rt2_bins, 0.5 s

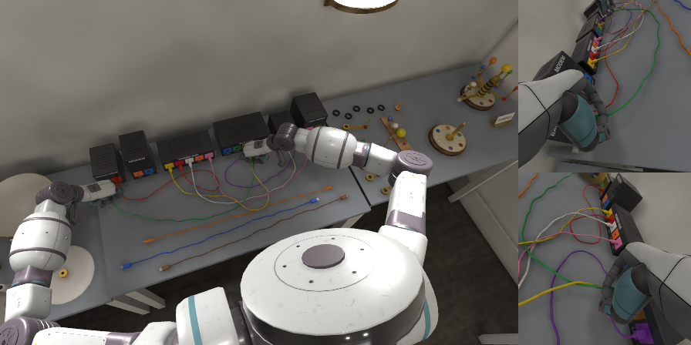R 690 -141 55, 7 -4 -100, 48 88 -1, 0, tips 24 49 133, 27 69 136, 9 54 87. L 688 459 56, 9 1 -100, -39 92 -3, 0, tips 24 -48 133, 28 -68 136, 9 -54 87. Base. Camera 52 148 1269, 42 -21 -88, -33 -94 7

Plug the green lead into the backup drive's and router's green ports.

0 154 159 116 131 125 174 255 128 128 128 128 128 128 128 128 128 155 139 116 125 126 76 255 128 128 128 128 128 128 128 128 128 128 128 128
